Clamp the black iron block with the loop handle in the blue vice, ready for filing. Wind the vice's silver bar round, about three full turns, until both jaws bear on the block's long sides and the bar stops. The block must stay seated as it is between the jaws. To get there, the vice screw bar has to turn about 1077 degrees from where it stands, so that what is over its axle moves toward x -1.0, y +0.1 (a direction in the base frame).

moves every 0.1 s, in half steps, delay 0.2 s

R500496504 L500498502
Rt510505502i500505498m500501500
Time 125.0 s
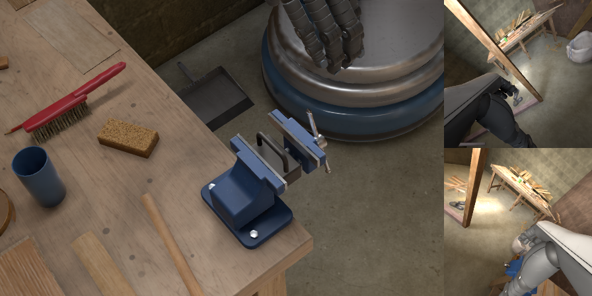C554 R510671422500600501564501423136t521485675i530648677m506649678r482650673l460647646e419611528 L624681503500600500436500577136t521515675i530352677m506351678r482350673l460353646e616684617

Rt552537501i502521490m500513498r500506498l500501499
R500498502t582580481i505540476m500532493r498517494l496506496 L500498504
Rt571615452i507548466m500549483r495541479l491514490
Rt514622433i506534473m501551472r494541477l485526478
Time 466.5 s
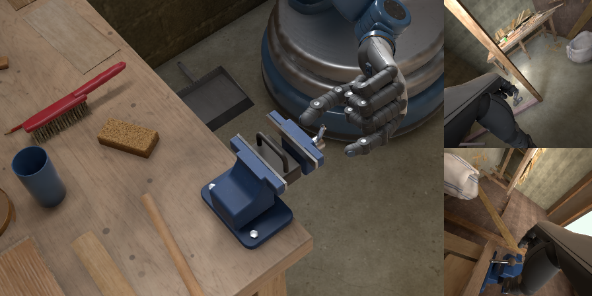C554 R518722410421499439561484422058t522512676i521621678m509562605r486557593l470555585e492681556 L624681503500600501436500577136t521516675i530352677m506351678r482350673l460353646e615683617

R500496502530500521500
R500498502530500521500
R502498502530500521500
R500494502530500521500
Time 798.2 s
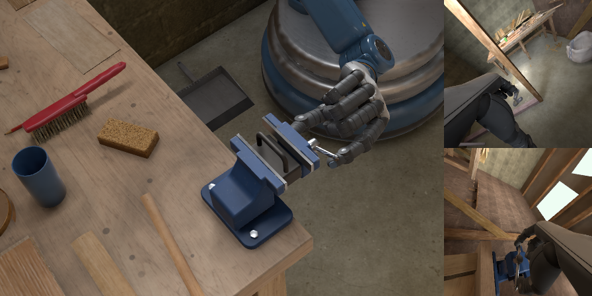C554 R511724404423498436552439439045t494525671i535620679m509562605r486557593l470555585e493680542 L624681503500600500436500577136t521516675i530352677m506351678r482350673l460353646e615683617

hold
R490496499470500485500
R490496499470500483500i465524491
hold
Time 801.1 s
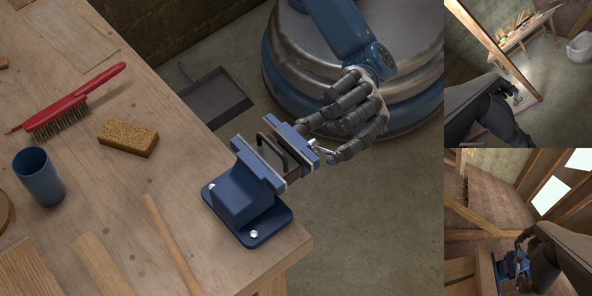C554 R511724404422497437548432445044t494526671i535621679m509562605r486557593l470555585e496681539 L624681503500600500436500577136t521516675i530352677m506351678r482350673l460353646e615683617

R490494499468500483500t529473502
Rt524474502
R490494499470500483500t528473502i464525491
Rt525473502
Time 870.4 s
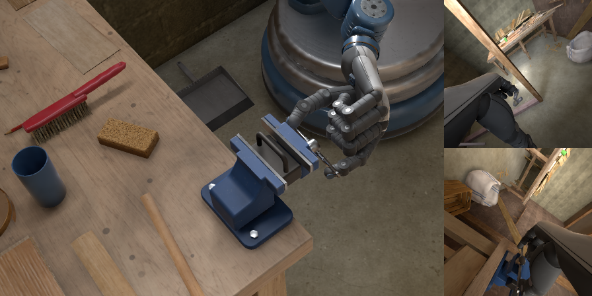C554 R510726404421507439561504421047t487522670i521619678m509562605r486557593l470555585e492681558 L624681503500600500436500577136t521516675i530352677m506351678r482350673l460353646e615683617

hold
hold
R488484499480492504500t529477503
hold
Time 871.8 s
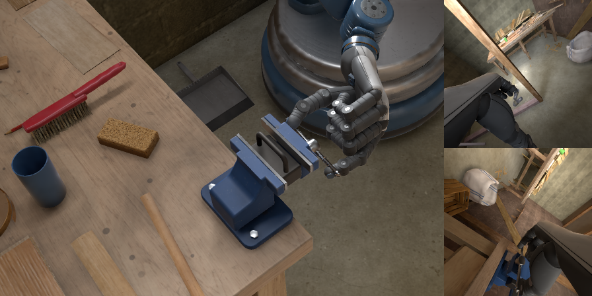C554 R510726404421507439562502421047t489522670i521619678m509562605r486557593l470555585e491681558 L624681503500600501436500577136t521516675i530352677m506351678r482350673l460353646e615683617

hold
R488484499
R488484499478492504500t528477503
hold
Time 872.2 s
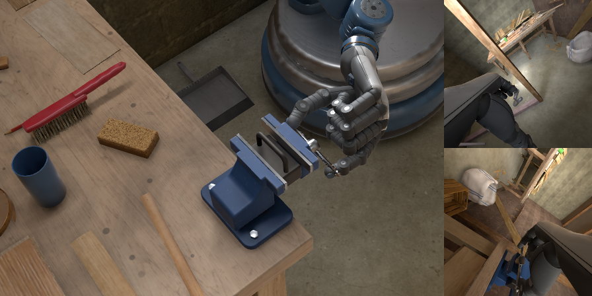C554 R510725404421507438562501421047t490522670i521619678m509562605r486557593l470555585e491681558 L624681503500600500436500577136t521516675i530352677m506351678r482350673l460353646e615683617

R488484499478492504500
R488484499478492504500t528477502
R486484500478492504500
R486484500478492504500
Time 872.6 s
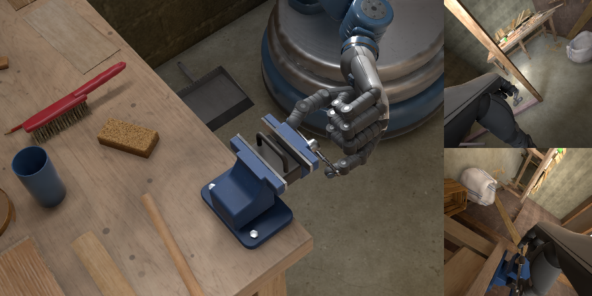C554 R510725404421507438562499421047t490522670i521619678m509562605r486557593l470555585e491681558 L624681503500600501436500577136t521516675i530352677m506351678r482350673l460353646e615683617

hold
R488484499478492504500i480535489
R488484499476492505500
Rt528478502
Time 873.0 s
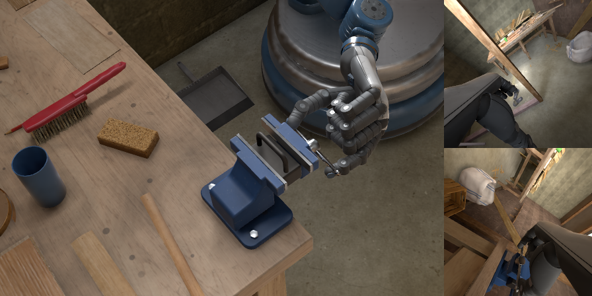C554 R510725404422507438562498421047t490522670i521619678m509562605r486557593l470555585e491681558 L624681503500600500436500577136t521516675i530352677m506351678r482350673l460353646e615683617

R488484499478494502500
R488484499478494502500
hold
R488484499476494505500
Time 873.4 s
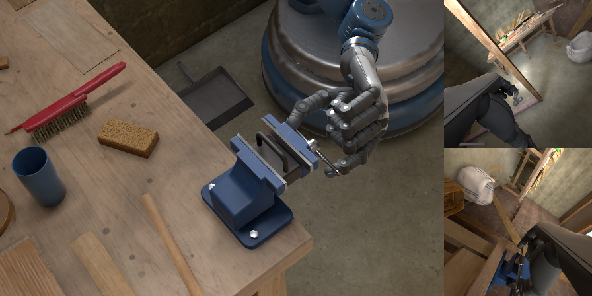C554 R510725404422507438562497421047t490522670i521619678m509562605r486557593l470555585e491681557 L624681503500600500436500577136t521516675i530352677m506351678r482350673l460353646e615683617

R488484499476494503500
Rt528478503
R488484499476494503500
R488484499476494503500
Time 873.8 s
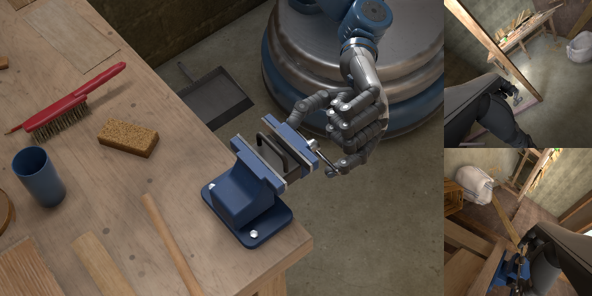C554 R510725404422506438562496422047t490522670i522619678m509562605r486557593l470555585e490681557 L624681503500600500436500577136t521516675i530352677m506351678r482350673l460353646e615683617

Rt528478503
R486484501476494503500t529477503
hold
Rt528477502
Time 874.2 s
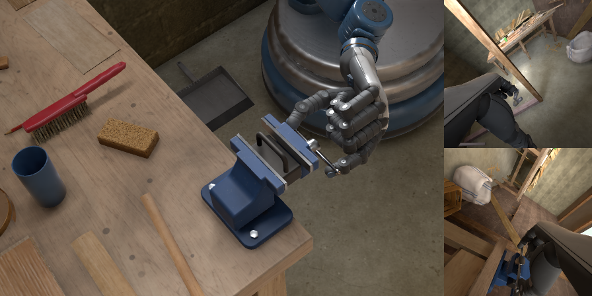C554 R510725404422507438562494421047t490522670i522619678m509562605r486557593l470555585e490681557 L624681503500600500436500577136t521516675i530352677m506351678r482350673l460353646e615683617

R486484500476494505500
hold
R486484500474494505500
Rt528478503
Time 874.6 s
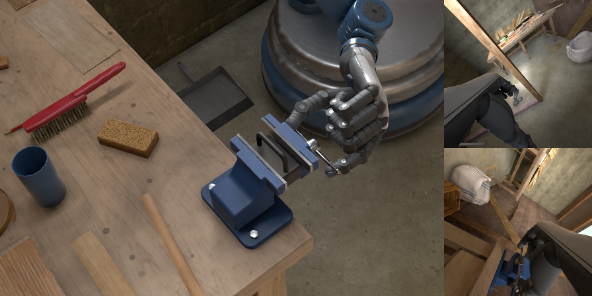C554 R510725404422507438562492422047t490522670i522619678m509562605r486557593l470555585e490681557 L624681503500600500436500577136t521516675i530352677m506351678r482350673l460353646e615683617

R488484501476494503500i479535489
R488484501476494503500t528477503
Rt527477502
Rt528477502
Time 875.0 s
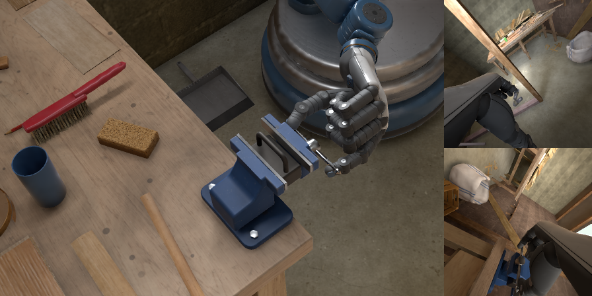C554 R510725404422506438561491422047t490522670i522619678m509562605r486557593l470555585e490681556 L624681503500600501436500577136t521516675i530352677m506351678r482350673l460353646e615683617

Rt527477502
Rt528477503
Rt527478502
Rt528477502
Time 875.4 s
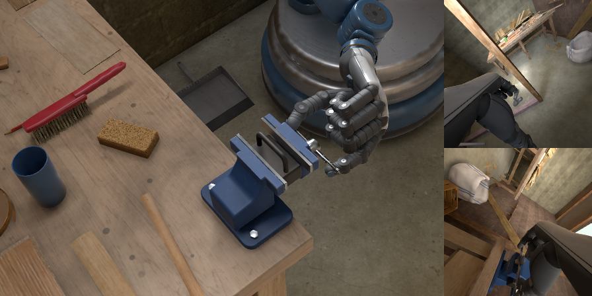C554 R510725404422506438562491422047t491522670i522619678m509562605r486557593l470555585e490681556 L624681503500600500436500577136t521516675i530352677m506351678r482350673l460353646e615683617

Rt527478502i479535489
R488486499476494501500t527478502
Rt526478502
Rt530478502
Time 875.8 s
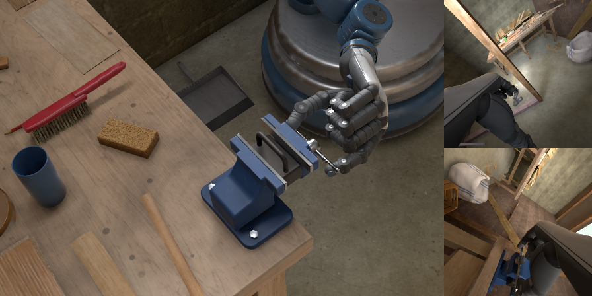C554 R510725404422505438562491422047t492522670i522619678m509562605r486557593l470555585e490681556 L624681503500600500436500577136t521516675i530352677m506351678r482350673l460353646e615683617

Rt529477502i478535488
Rt526478502
R488486499476494501500t531478502
Rt529477503i478535489
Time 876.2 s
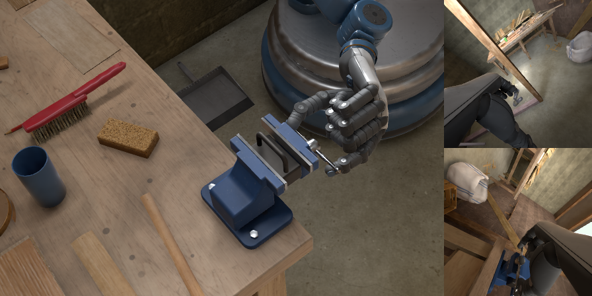C554 R510725404422505438562490422047t492522670i522619678m509562605r486557593l470555585e490680556 L624681503500600501436500577136t521516675i530352677m506351678r482350673l460353646e615683617

Rt526478502
Rt532478503
R488486499476494501500t527478502
Rt531477503
Rt526478502i478535488
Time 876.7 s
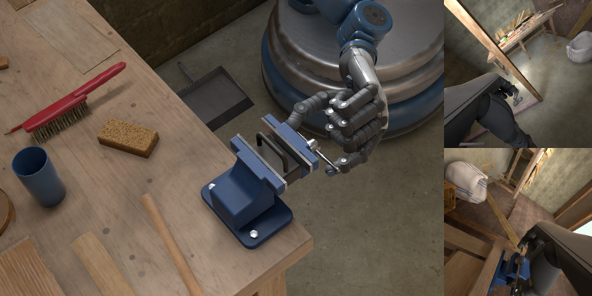C554 R510725404422505438562489422047t492522670i521619678m509562605r486557593l470555585e489680556 L624681503500600501436500577136t521516675i530352677m506351678r482350673l460353646e615683617

Rt530477502
R488486499478494498500t527477502
Rt530478502
R488488499476494499500t527478502
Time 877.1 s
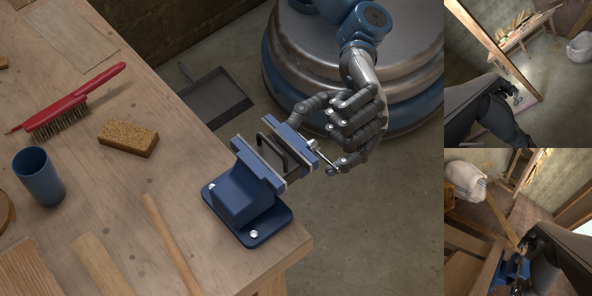C554 R510725404422504438562488422047t493522670i521619678m509562605r486557593l470555585e489680555 L624681503500600500436500577136t521516675i530352677m506351678r482350673l460353646e615683617

Rt531477503
hold
Rt525478502
R488488499476494501500t532477502
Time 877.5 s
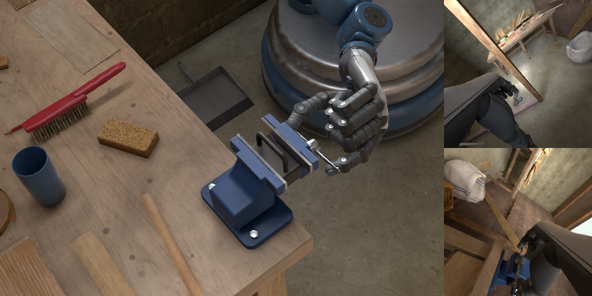C554 R510725404422504438561486422047t492522670i522619678m509562605r486557593l470555585e489680555 L624681503500600500436500577136t521516675i530352677m506351678r482350673l460353646e615683617

R488488499476494499500
Rt531477502
R488488499476494499500t525478502
Rt529478502
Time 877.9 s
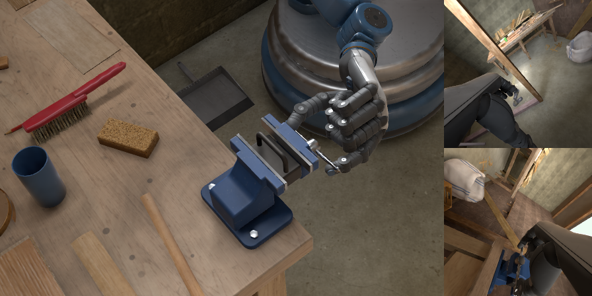C554 R510725404422504438561485422047t492522671i522619678m509562605r486557593l470555585e489680555 L624681503500600500436500577136t521516675i530352677m506351678r482350673l460353646e615683617

R488488499476496499500t525478502
Rt529478502
R488488499476494499500t526478502
Rt531477502
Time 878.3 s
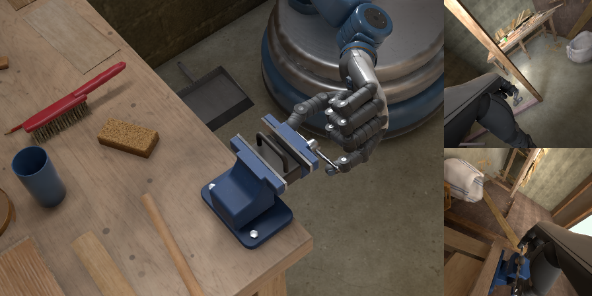C554 R510725404422504438561484422048t492521670i521619678m509562605r486557593l470555585e489680554 L624681503500600500436500577136t521516675i530352677m506351678r482350673l460353646e615683617

R488488499475496497500t527478502
Rt530478502
Rt527478502
R488488499475496497500t531477502
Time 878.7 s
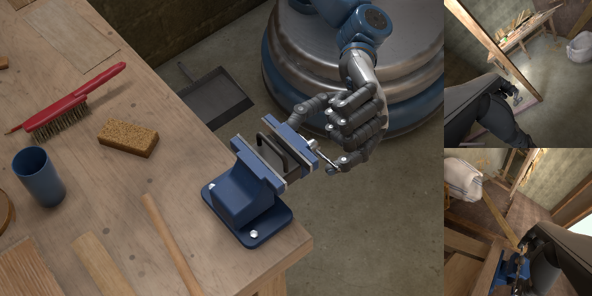C554 R510725404422504438561483423048t492522670i522619678m509562605r486557593l470555585e489680554 L624681503500600500436500577136t521516675i530352677m506351678r482350673l460353646e615683617

R488488499474496497500
hold
R488488499475496497500t526478502
Rt530478502
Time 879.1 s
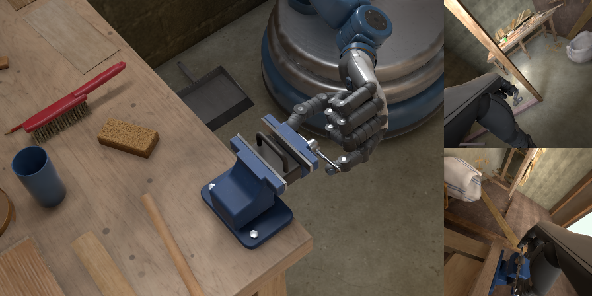C554 R510725404422503437561482423047t493522670i522619678m509562605r486557593l470555585e489680554 L624681503500600500436500577136t521516675i530352677m506351678r482350673l460353646e615683617

R488488499475496497500t527478502
R488488499474496497500t529477502
Rt531477503
R488488499475496495500
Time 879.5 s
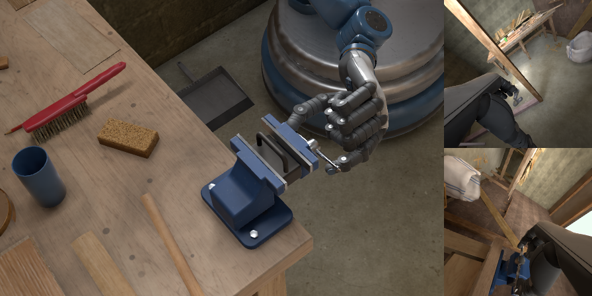C554 R510725404422503437561481423047t493522670i522619678m509562605r486557593l470555585e489680553 L624681503500600500436500577136t521516675i530352677m506351678r482350673l460353646e615683617

Rt525478502
R488488501475496497500t532477502
R488488501474496497500
Rt530477502
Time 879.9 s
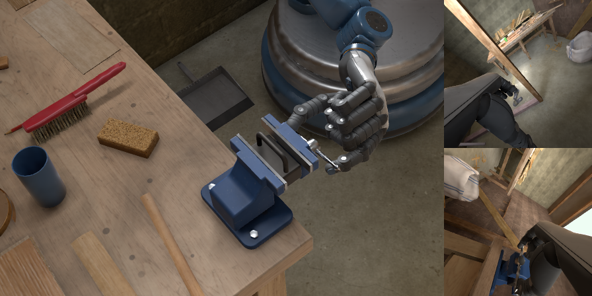C554 R510725404422504437561479423048t492521671i522619678m509562605r486557593l470555585e489680553 L624681503500600500436500577136t521516675i530352677m506351678r482350673l460353646e615683617

R488488499474496497500t525478502i477536489
Rt529478502
Rt525478502
Rt529478502
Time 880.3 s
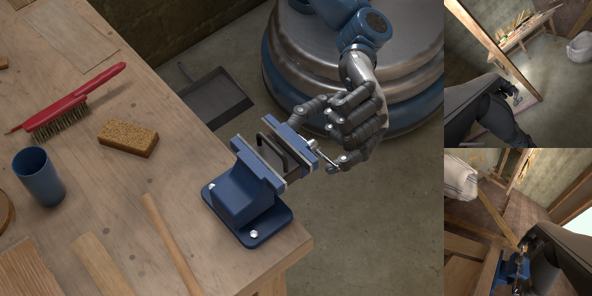C554 R510725404422503437561478424047t492522671i522619678m509562605r486557593l470555585e489680553 L624681503500600500436500577136t521516675i530352677m506351678r482350673l460353646e615683617

Rt531477502i477535488
Rt530477502
Ri478534488
R488488499475496495500t530477502
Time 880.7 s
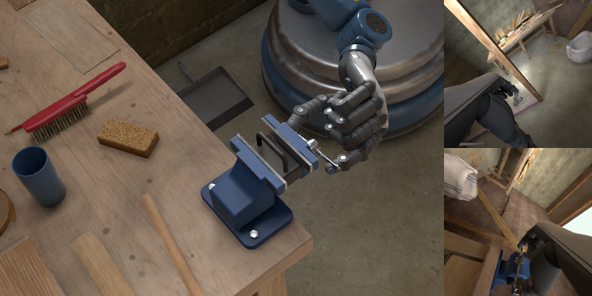C554 R510725404422502437561478424047t493522671i521620679m509562605r486557593l470555585e489680553 L624681503500600501436500577136t521516675i530352677m506351678r482350673l460353646e615683617

R488488499475496493500
Ri478533489
R488488499475496493500
hold
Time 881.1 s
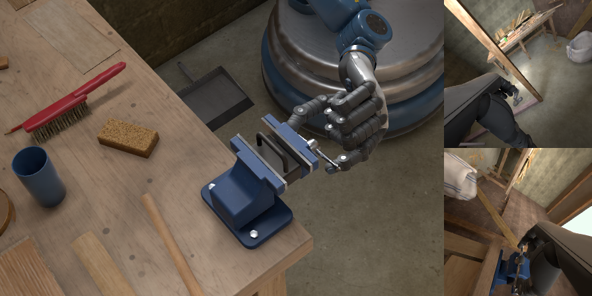C554 R510725404422502437561477424047t493522671i521619678m509562605r486557593l470555585e489680552 L624681503500600501436500577136t521516675i530352677m506351678r482350673l460353646e615683617

hold
R488488499473496495500
hold
hold
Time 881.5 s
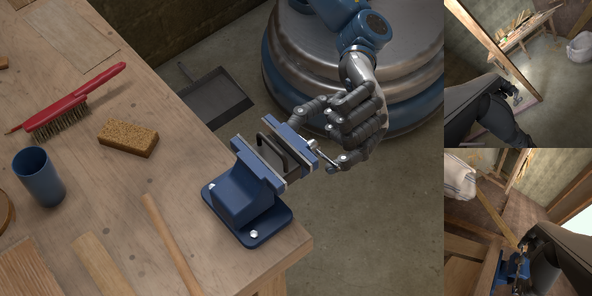C554 R510725404422503437560476424048t493521671i522619678m509562605r486557593l470555585e489680552 L624681503500600500436500577136t521516675i530352677m506351678r482350673l460353646e615683617

R488488501473496495500
hold
R488488501473496495500
R488488501473498495500t524479502
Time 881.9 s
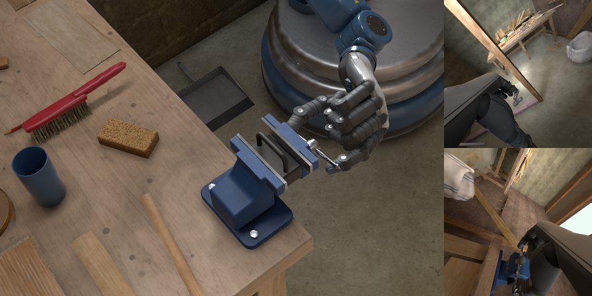C554 R510725403422503437560474425048t493521671i522619678m509562605r486557593l470555585e489680552 L624681503500600501436500577136t521516675i530352677m506351678r482350673l460353646e615683617

R488488501473498495500t526478502
Rt528478502
R488488501473498495500t530478502
hold
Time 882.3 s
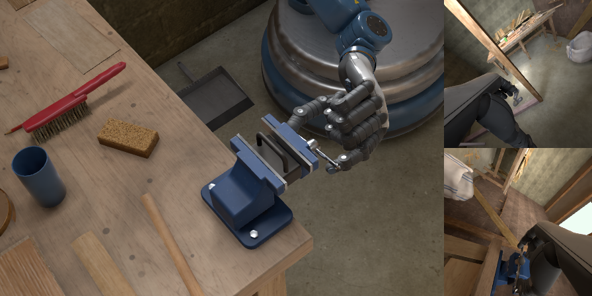C554 R511725403422503437560474425048t493521671i522620678m509562605r486557593l470555585e489680552 L624681503500600501436500577136t521516675i530352677m506351678r482350673l460353646e615683617

R488488501471498493500
hold
hold
R488488501473498493500t527479502i477532489
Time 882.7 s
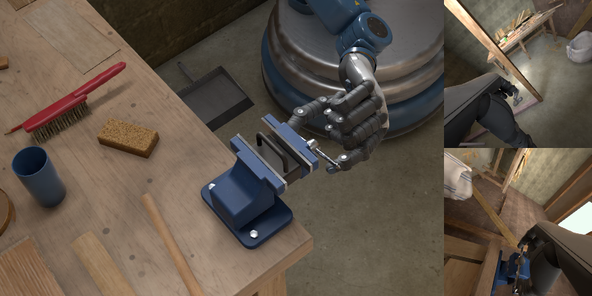C554 R511725403422502437560472425048t493521671i522619678m509562605r486557593l470555585e489680551 L624681503500600501436500577136t521516675i530352677m506351678r482350673l460353646e615683617

hold
hold
R488488501471498493500t531478502
hold
hold
